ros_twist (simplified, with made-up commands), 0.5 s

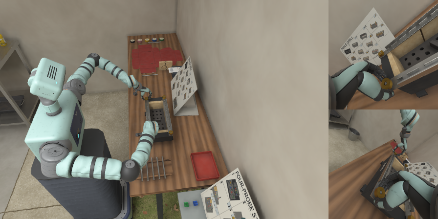R 446 68 992, 0 -2 -100, 9 100 -2, 25, tips 13 21 104, 20 59 105, 5 59 105. L 446 407 993, -1 -1 -100, -96 -29 1, 30, tips 13 -18 105, 20 -60 105, 6 -61 105. Base. Camera 428 -725 2026, 9 69 -72, 99 -13 0

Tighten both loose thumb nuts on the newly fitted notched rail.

right_twist: {linear: {x: -0.001, y: 0.001, z: 0.000}, angular: {x: 0.02, y: 0.01, z: 0.53}}
right_gripper: {position: 0.006}
right_thumb: {thumb_x: 0.002, thumb_y: 0.031, thumb_z: -0.008}
right_index: {index_x: -0.002, index_y: -0.014, index_z: -0.004}
right_middle: {middle_x: 0.000, middle_y: -0.014, middle_z: -0.004}
left_twist: {linear: {x: 0.002, y: -0.001, z: 0.000}, angular: {x: 0.00, y: -0.01, z: 0.54}}
left_gripper: {position: 0.010}
left_thumb: {thumb_x: 0.001, thumb_y: -0.017, thumb_z: -0.003}
left_index: {index_x: 0.000, index_y: 0.009, index_z: -0.002}
left_middle: {middle_x: 0.000, middle_y: 0.007, middle_z: -0.002}
cmd_vel: {linear: {x: 0.000, y: 0.000}, angular: {z: 0.000}}
